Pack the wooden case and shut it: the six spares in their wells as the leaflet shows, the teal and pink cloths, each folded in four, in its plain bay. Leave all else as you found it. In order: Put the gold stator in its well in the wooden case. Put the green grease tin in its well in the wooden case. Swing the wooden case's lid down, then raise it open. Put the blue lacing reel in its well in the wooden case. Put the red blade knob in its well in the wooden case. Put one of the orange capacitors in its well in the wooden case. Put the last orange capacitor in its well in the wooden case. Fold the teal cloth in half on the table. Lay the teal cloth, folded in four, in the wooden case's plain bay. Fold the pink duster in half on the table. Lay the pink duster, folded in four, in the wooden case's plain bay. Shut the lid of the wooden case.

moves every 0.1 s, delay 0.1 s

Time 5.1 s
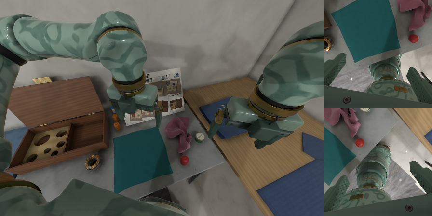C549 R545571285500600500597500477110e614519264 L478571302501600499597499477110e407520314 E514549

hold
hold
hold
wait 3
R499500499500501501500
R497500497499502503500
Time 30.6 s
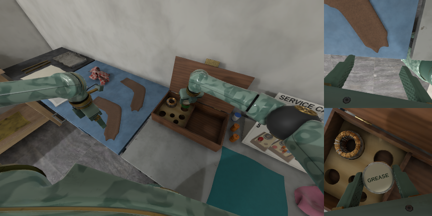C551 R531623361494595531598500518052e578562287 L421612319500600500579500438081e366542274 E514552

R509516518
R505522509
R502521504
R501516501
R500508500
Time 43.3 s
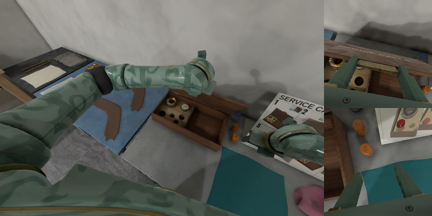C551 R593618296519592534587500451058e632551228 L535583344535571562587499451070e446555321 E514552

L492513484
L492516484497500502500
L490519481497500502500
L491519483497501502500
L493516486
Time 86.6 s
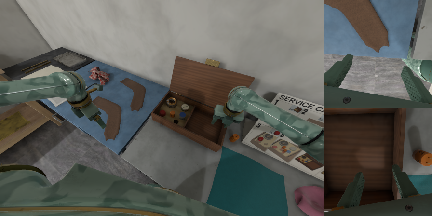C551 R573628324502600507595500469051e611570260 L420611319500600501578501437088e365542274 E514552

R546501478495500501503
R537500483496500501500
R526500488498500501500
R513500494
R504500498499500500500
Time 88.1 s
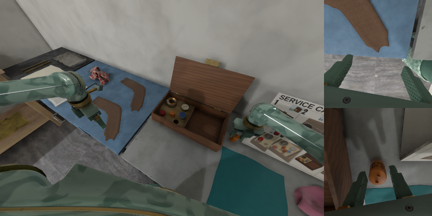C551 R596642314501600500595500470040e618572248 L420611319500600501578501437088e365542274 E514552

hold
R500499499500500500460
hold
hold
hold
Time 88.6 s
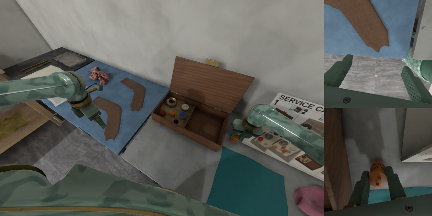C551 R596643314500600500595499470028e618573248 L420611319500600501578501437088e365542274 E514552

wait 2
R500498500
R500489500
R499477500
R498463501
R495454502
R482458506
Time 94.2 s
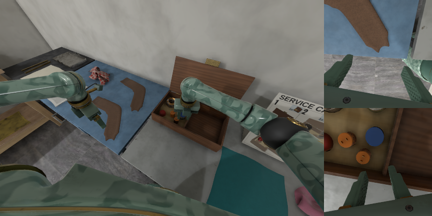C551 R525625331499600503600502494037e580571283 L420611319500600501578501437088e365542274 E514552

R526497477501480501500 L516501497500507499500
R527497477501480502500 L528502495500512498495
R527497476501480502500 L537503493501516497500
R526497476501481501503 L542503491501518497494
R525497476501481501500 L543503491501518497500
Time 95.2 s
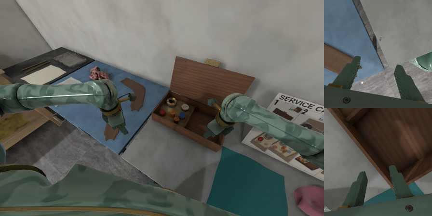C551 R553622307491599507579502562040e613572257 L454614313507600501538498407062e380554295 E514552

R526496477501481501500 L543503491501518496500
R525496477502481501500 L543503491500519497495
R525496476502481502500 L544503491500519497500
R526497476501481502500 L543503491501518497494
R526496476501481501500 L543503490501518496500
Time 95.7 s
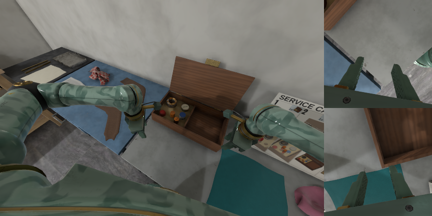C551 R567620295486599507552501585040e624568240 L478616309513599498504498400051e399562308 E514552

R524496478502482501500 L538503492501517496497
R520497481502484501500 L530503493501513497500
R514498487501489501500 L520501496501508498500
R506499494 L509500498500504499500
hold
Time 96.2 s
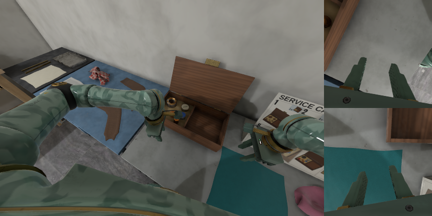C551 R578618285483598505525499597040e630560225 L496618305517599496478500403042e415567314 E514552

L499500500500500500500
hold
B500498498
R500499500 B498491491
B496481482
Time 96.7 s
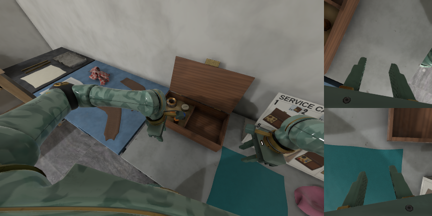C551 R579618284483598505524500597040e631559224 L496618305517598496476500403042e416567314 E514552

B494472473
B492464466
L501499499 B491458461
B490456458
B490455457
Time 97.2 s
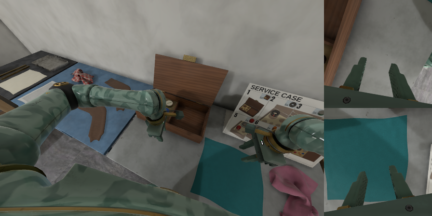C551 R579618285483598505524500597040e631559224 L496618305517598496476500403042e416567314 E514552

B490457459
B491461462
B493467468
B495475476
B497485486
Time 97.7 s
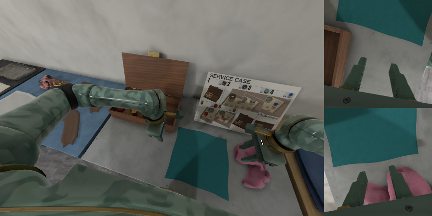C551 R578618285483598505524499597040e630559224 L496618305516599496477500403042e415567314 E514552

hold
hold
hold
hold
hold
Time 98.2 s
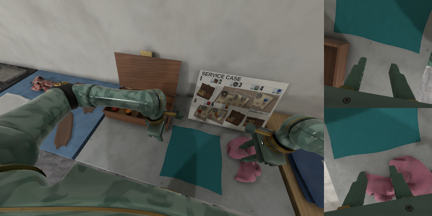C551 R579618284483598505524500597040e631559224 L496618305517598496477500403042e416567314 E514552

hold
hold
R495509500 L504509498
R490520501 L511520497
R485533502 L517532495
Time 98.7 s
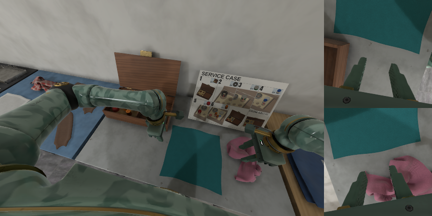C551 R578619285483598505524500597040e630560225 L497619305517598496477500403042e416568314 E514552

R481541503500500499500 L521540494500501500497
R480545502 L521544494
R483544501 L518544495
R490539500500500500500 L511539496501500499500
R496532499 L504532498
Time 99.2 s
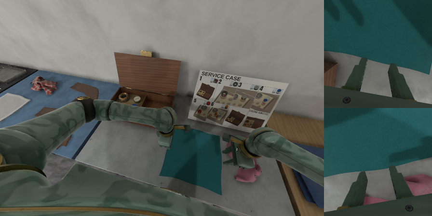C551 R569640286483598504524500597040e623574229 L507640303516599495476499403039e426581309 E514552

R499522499 L500522499
R499513499 L500513500
R500505500 L500506500
R500503499
hold
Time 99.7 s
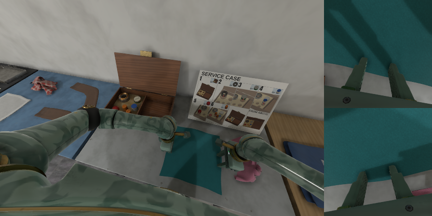C551 R568651286483598505524500597040e621579229 L508651303517599496475500403039e428586305 E514552

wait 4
L500500501
hold
hold
hold
L501501499
L502502499
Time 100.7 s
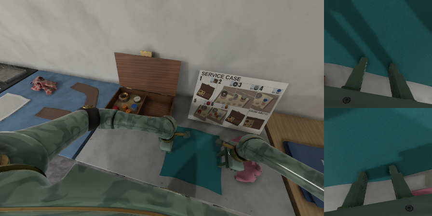C551 R568650286483598505524499597040e621579229 L508651303517599496476500403039e427586305 E514552

hold
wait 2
R500502500 L500502500
R500502500499501500490 L500502500500500500490
R500502500499501500490 L500502500500500500490
R500502499499500500490 L500502500500500500490
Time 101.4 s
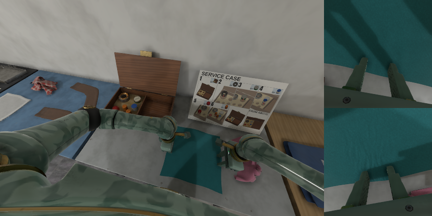C551 R568650286483599505525500597030e621579230 L508651303517599496475500403029e428587305 E514552

R500502499499500500490 L500502500500501500490
R500502499499500500490 L500502500500501500490
R500502499500501501490 L500502500500500500490
R500502499500501501493 L500502500500500500491
R500502499499501500494 L500502500500501500495
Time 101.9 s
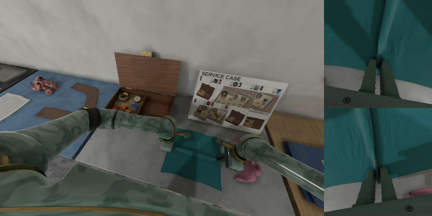C551 R568650286483598505526500597003e621579230 L508651303517599496475500403009e428586305 E514552

R500500500 L499501500500501500495
R500493500 L499494500
R500485500 L499486500
R500477498 L500477499
R500472497499499501500 L499473496499500500500
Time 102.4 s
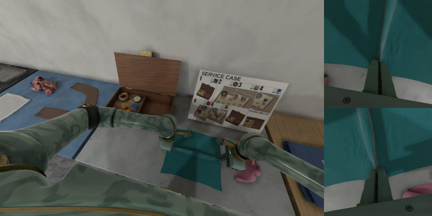C551 R568646286483599504526500596002e621578230 L508647302517599496474500403003e427585306 E514552

R500466494496499501500 L499465493496499501500
R499460490494499502500 L499459489494498502500
R499456485493499502500 L499455484494499502500
R498456480493499502500 L498456479494499502500
R498459475493500502500 L497458475493499502500
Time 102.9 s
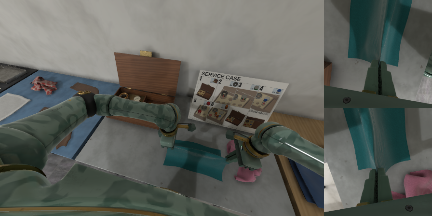C551 R568626280481598496525509597002e626569230 L508627296515598488476492403003e428575313 E514552

R499463473493500502500 L497463473493500502500e507481510
R499472477495500502500 L497472477494500502500
R499481484496499501500 L498482483
R500490492 L499491491498500501500
hold
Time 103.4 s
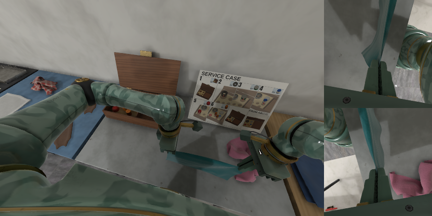C551 R567611270479597487523517596002e630558227 L507612285513597480477484404003e431566318 E514552

hold
hold
hold
hold
hold
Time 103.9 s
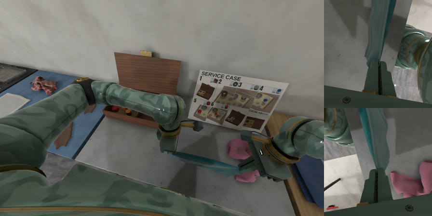C551 R567611269479597487523518596002e630558227 L507611285513597479477483404003e431565318 E514552

hold
hold
hold
R502506507 L501506507
R504514516 L503513516
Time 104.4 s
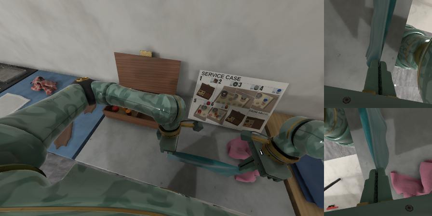C551 R567611270479597487523518596002e630558227 L507612285513597479476483404003e431565318 E514552

R506521524 L506520525
R508525529 L507524530
R509528531 L508527532499500501500
R509528531499500500500 L508528532
R509528530 L509528532499500500500
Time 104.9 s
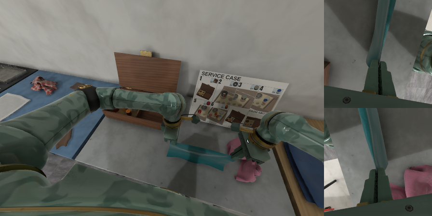C551 R571624284478597486523519595002e627565234 L510624300512597478477481405003e431571316 E514552

R508528531499500500500 L509528532498500500500e511516492
R508528531498500500500 L508528531
R508528531498500500500 L508528531498500501500
R508527530498500500500 L509527531498500501500
R509526529498500500500 L509526531498500501500
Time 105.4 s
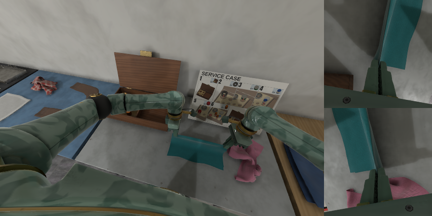C551 R575639301477596482523523594002e618574245 L514639317511596473477476406003e438578312 E514552

R508521526497500500500 L507521527497500501500
R506516523495500501500 L506515523495500501500
R505511519494500501500 L505511519494500501500
R504508515494500501513 L504508516495500502513
R502503509 L502504509497500501500
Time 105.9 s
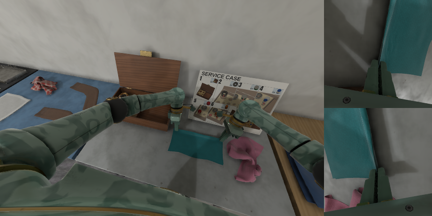C551 R578649313475593473522533592003e606579259 L517649329509593464477467408004e453579309 E514552

hold
R500499500
hold
hold
L501499501
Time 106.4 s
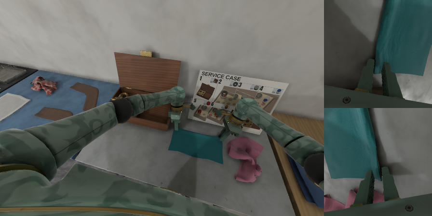C551 R579649315475592471522534591015e603579262 L518649331509592463477465409016e458578309 E514552

R501496505 L502497506
R503492510501500500506 L503492510502500500506
R502483508505500499500 L502483507505500499500
R500476501509500498507 L500476502509500498504
R499475497509500497500 L498476496509500497500
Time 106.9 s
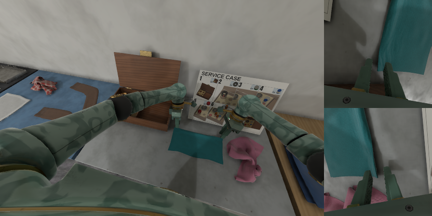C551 R579644317476594476523530593024e604578262 L518644333510594467477470407024e457576310 E514552

R498481495507501498500 L499481495507500497500
R494489491505506498500 L502488498505505498500
R489495485503511498504 L507494499503511499504
R485496480502515497500 L510495498503516498500
R483495477503517497500 L510494498504518498500
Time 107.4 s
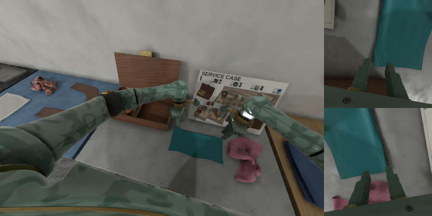C551 R575637311480597490537517591028e615575252 L521637332510597477463483409028e451574313 E514552

R481495476503518497500 L510494498505518498500
R482495477503518496504 L511495498504518497504
R483495477503518496500 L511495499504518497500
R483494477503518497500 L511494499504518498500
R483495478503518497500 L511495498505518498500
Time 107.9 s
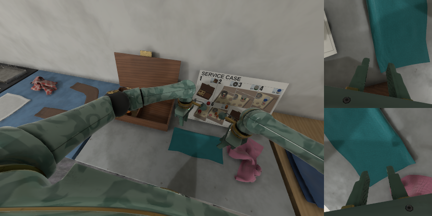C551 R567634300484599501563509577032e619574244 L526634332508598482437491423032e455574312 E514552

R483496479503518497503 L511495498505518498503
R484497482503518497500 L510497498504518498500
R484498485503518497500e495509498 L511498497504518498500
R484499489502518498500 L512499496504518499500
R484501493502518498500 L513500495505518499500
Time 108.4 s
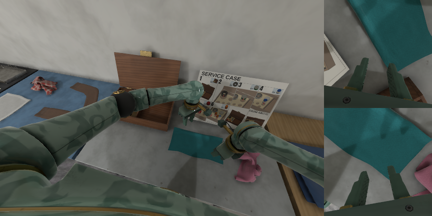C551 R558633290491599511586501552035e620575240 L532633331506599487414499448035e461573311 E514552

R485503496502518499500 L512502496505518500500
R484504499502519499500 L513504494504518500500
R486504502502519500500 L513504494504518500500
R486505503502518500500 L513505494505518500500
R486505503502518500500 L513505494505518500500
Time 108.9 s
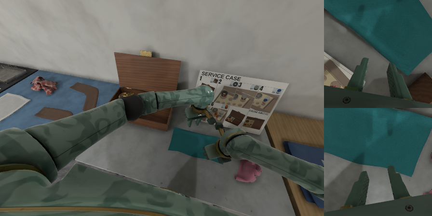C551 R550635290498598517599499517035e613582245 L539635328503600495401502483035e470573307 E514552

R485505503502518500500 L513505494505518501500
R486505504502518500500 L513505494505519501500
R486505504502518500500 L514504493504518500500
R487505503501517500500 L513504494504516500500
R489504502501514500500 L510504495504514500500
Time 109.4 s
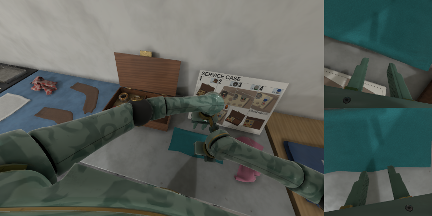C551 R542638292504598519599500483035e605588250 L547638325501600503401501516035e478573302 E514552

R493502501501509500500 L506502497502509500500
L502500499501503500500
hold
hold
hold
R499508500502500500500 L500509498
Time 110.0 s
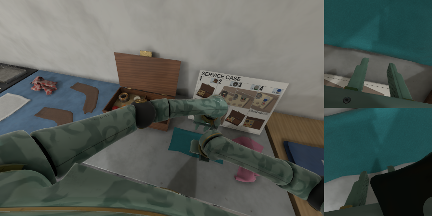C551 R541639292505598520597500476035e603590251 L548639324501600505403500524035e479573301 E514552

R498517501503500499500 L500520496
R497523501503500499500 L500526495500501500500
R496523501504500499500 L499526496
R497518501 L500520498
R499512500 L500513499
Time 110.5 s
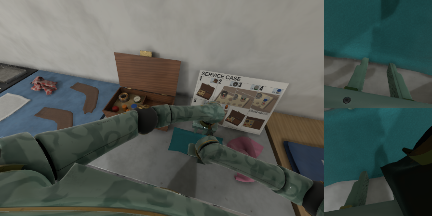C551 R540647293506597524597500475035e600594248 L548649323501600505403500525035e481576297 E514552

R500505500
hold
R500501500 L499502500
hold
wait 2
R500502500500500500490 L499502499500501500490
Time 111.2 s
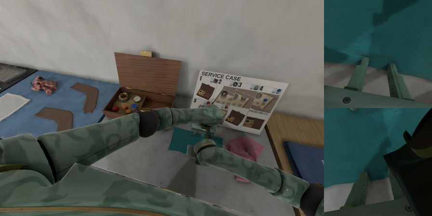C551 R539650293506597525597500475035e600595247 L548652323502600505403500525035e482577296 E514552

hold
R500502499500501500490 L499502500500500500490
R501502499500501500490 L499502500500500501490
R501502499499500500490 L499502500500500501493
R501502500499500500492 L500502500500500500493
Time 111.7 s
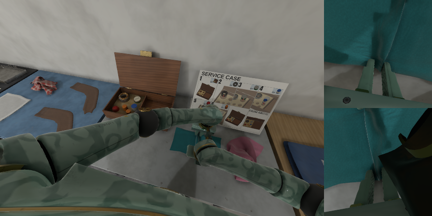C551 R539650293506596526597501475015e600595247 L548652323502600505403500525015e482577296 E514552

R500502500500501500494 L499502500500501500495
L499502500500501500495
R501500500 L499502500
R500494500 L499496500
R500486500 L499487500
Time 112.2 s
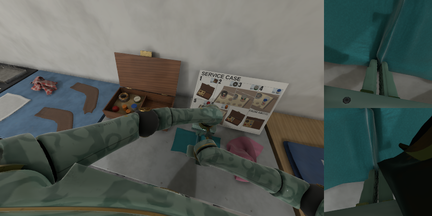C551 R539650293506596526597501474004e600595247 L548651323502600505404501526006e482577297 E514552

R500477500500500500490 L499479501
R500473500 L499475501e494489512
R500476500 L499476500
R500482500 L499481500
R500490500 L500489499500500500490
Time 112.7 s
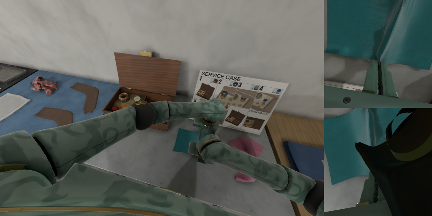C551 R539640293506596526597501474003e601592249 L548641323502600505404500526004e479574301 E514552

R500496500
hold
hold
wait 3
R500489500499499500500 L498489500498498501500
R501477500498497500500 L496476501496496501500
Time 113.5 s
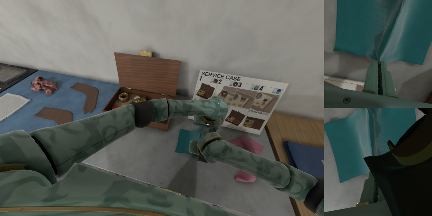C551 R539637293506596526597501474003e601592250 L548638323502600505404500526004e478573302 E514552

R501464500498494500500 L494462502495494501500
R501455500498492500500 L491453503494492501500
R498453502497488499500 L484451503494488501500
R494456503497485498500 L477454503494484500500
R489462504498483498500 L471462503495482499500
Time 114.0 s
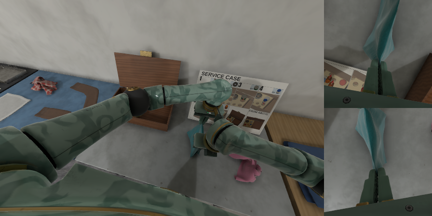C551 R540618293503597523599500487003e604581259 L544619324501600497401501513004e473565309 E514552

R488470505499483498500 L470471502497483499500
R492484503499489499500 L480484501498489500500
R498495501
R501499500500499500500
hold
